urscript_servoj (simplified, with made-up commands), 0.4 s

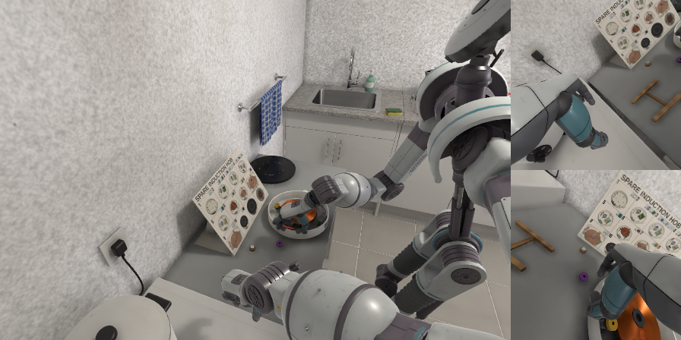R joints 23 11 -49 118 -10 -91 44, 493 90 849, 1 0 -100, 100 9 1, 23, tips 24 28 133, 25 89 135, 9 55 92. L joints 28 93 -44 115 71 -28 14, 522 501 955, 1 0 -100, -95 31 -1, 50, tips 21 -10 153, 21 -106 155, 8 -54 93. Torso joints 550. Base. Camera 301 879 1702, 33 -76 -56, -93 -37 -4
right: servoj([0.4078, 0.1956, -0.8615, 2.0606, -0.1733, -1.5885, 0.7719])
right: rq_move(205)
right: set_thumb([0.024, 0.028, 0.133])
right: set_index([0.025, 0.089, 0.135])
right: set_middle([0.009, 0.055, 0.092])
left: servoj([0.4928, 1.6291, -0.7702, 2.0023, 1.2449, -0.4801, 0.2506])
left: rq_move(149)
left: set_thumb([0.021, -0.010, 0.153])
left: set_index([0.021, -0.106, 0.155])
left: set_middle([0.008, -0.054, 0.093])
set_torso([0.550])
set_base([0.000, 0.000, 0.0000])

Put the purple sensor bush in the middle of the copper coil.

right: servoj([0.4279, 0.1592, -0.8721, 2.0049, -0.1778, -1.5639, 0.7760])
right: set_thumb([0.024, 0.028, 0.134])
right: set_index([0.025, 0.088, 0.135])
left: servoj([0.4929, 1.6303, -0.7702, 2.0026, 1.2464, -0.4782, 0.2500])
left: set_middle([0.008, -0.054, 0.092])
set_base([0.000, 0.000, -0.0004])
